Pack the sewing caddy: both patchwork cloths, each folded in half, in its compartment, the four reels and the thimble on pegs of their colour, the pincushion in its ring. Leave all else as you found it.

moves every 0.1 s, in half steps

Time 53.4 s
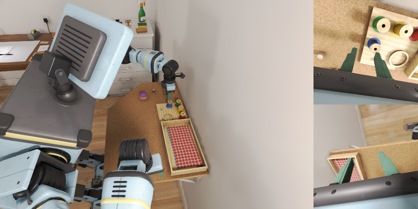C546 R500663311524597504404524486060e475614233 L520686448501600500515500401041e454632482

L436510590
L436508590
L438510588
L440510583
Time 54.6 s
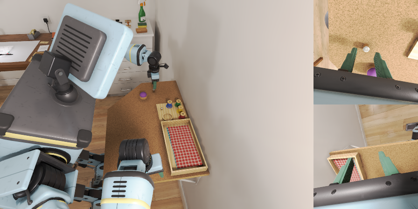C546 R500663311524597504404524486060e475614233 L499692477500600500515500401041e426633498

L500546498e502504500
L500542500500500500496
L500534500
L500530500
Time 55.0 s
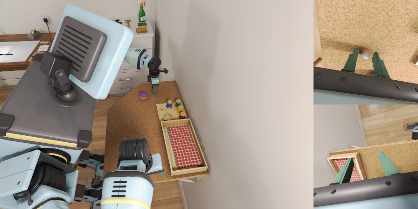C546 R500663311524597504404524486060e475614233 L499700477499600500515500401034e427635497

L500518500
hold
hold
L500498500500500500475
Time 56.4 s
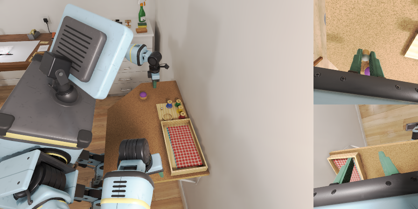C546 R500663311524597504404524486060e475614233 L500687474500600500515500401018e428632497

L525480418500500500500e547492482
L528498406e558496475
L528502406e557500473
L528504406e560502468
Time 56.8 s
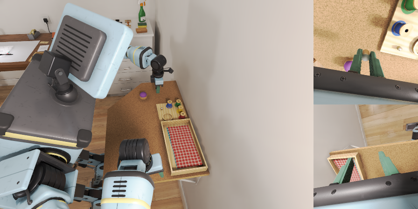C546 R500663311524597504404524486060e475614233 L506685454499600501515501401018e439631492

L528502406
L527506409
L523514420
L515526447
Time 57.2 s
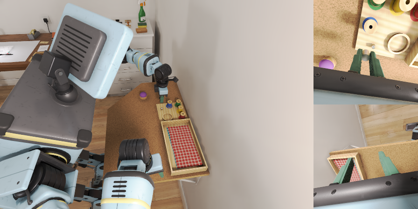C546 R500663311524597504404524486060e475613233 L511686435499600501515501401018e452633483

L508534475
L502524491
hold
L500500500500500498500
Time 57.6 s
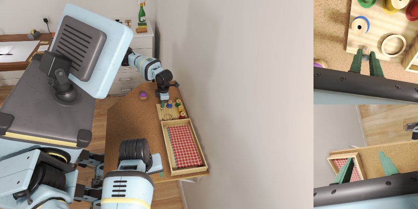C546 R500663311524597504404524486060e475613233 L512691432499600500515501401018e455635481

hold
L500502502
L502510501
L502520501
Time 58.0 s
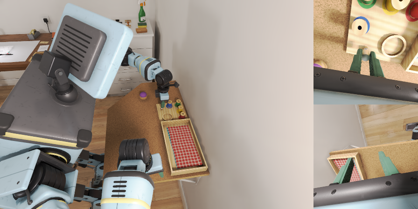C546 R500663311524597504404524486060e475613233 L512692432500600500515500401018e454635482

L500522500
L500522500e500502500
L500524502
L500524502
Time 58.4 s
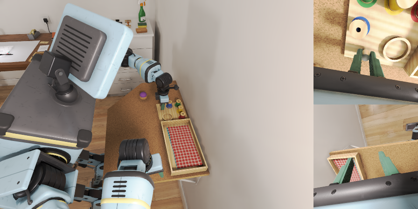C546 R500663311524597504404524486060e475614233 L513697432500600500515500401018e455637481

L500516500
hold
hold
L500500500500500500510
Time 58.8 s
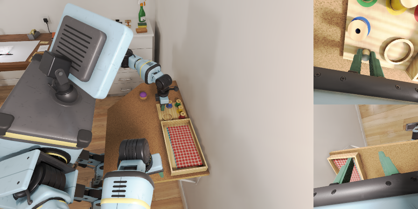C546 R500663311524597504404524486060e475614233 L513699432500600500515500401018e454638481

hold
hold
hold
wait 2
L500472500
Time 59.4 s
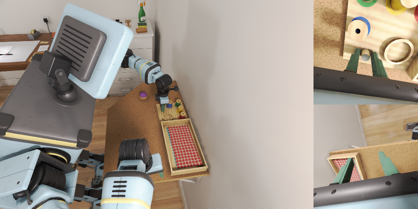C546 R500663311524597504404524486060e475614233 L512699432500600500515500401028e455638481

L499442502500500500504
L488424511
L473426525500500500512
L453454545
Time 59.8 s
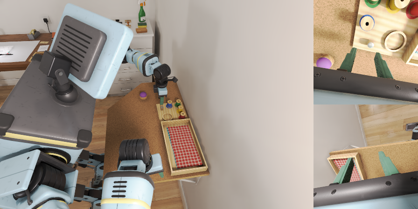C546 R500663311524597504404524486060e475614233 L509683436501600500515500401043e451632484

L436486564500500500511e424488550
L427502572e412492551
L427506570498500500511
L426508568
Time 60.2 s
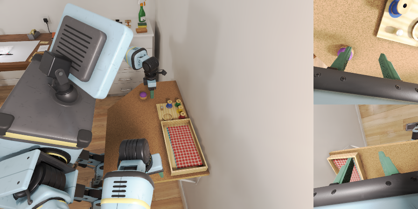C546 R500663311524597504404524486060e475614233 L493684451501600500515499401066e433631495

L428504568500500502506
L440504558
L457504542
L478502520
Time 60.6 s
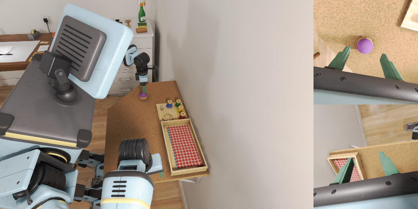C546 R500663311524597504404524486060e475614233 L481684462501600500515500401072e415631500

L493500506
hold
hold
L502526500
L502552500500502500497
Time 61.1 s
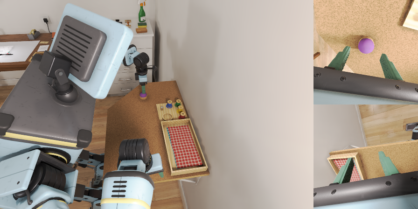C546 R500663311524597504404524486060e475614233 L481686462500600500515500401072e414631500

L500556500
L500550502500500500496
L500546502
L500538500
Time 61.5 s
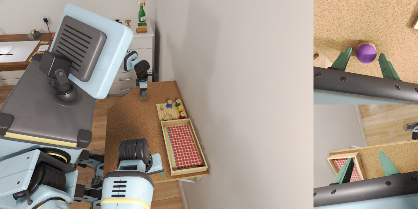C546 R500663311524597504404524486060e475614233 L481698463500600500514500401065e415634500

L500522498
hold
L500500500
L500500500500500500474
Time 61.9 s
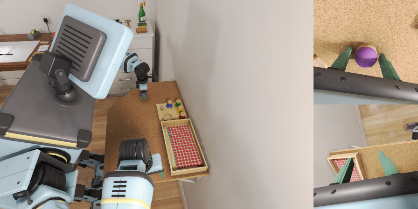C546 R500663311524597504404524486060e475614233 L481701462500600500514500401065e415635500

hold
hold
hold
hold
hold
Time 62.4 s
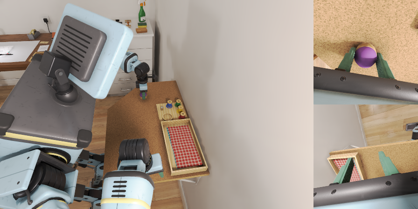C546 R500663311524597504404524486060e475614233 L481701463500600500514500401048e415635500

L500470500
L503438497e499478502
L513422484
L527424468
